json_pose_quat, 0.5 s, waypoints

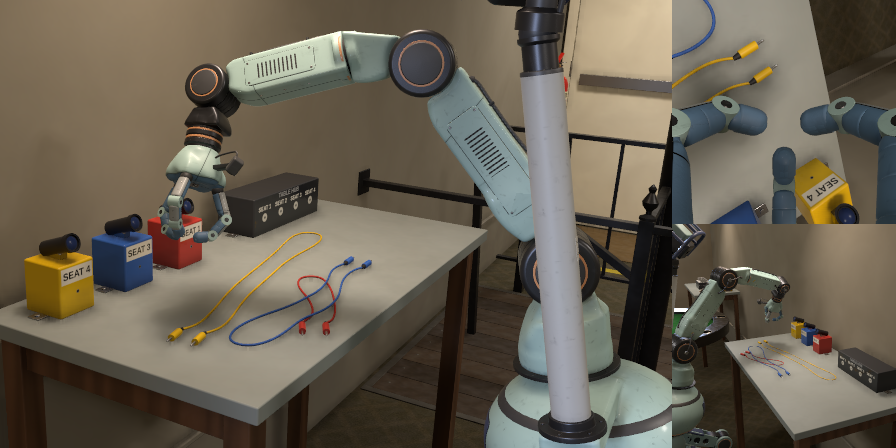R 492 266 970, -13 48 -87, 72 64 25, 28, tips 0 -22 132, 19 11 133, -19 11 132. Base. Camera -238 1186 1336, 43 -86 -27, -88 -46 5
{"arm": {"position": [0.492, 0.266, 0.970], "rotation": [0.157, -0.369, -0.893, -0.204], "gripper": 0.028, "thumb": [0.000, -0.022, 0.132], "index": [0.019, 0.011, 0.133], "middle": [-0.019, 0.011, 0.132]}, "base": [0.000, 0.000, 0.000]}

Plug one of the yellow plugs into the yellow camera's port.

{"arm": {"position": [0.486, 0.273, 0.874], "rotation": [0.156, -0.373, -0.891, -0.205], "index": [0.018, 0.010, 0.132]}}
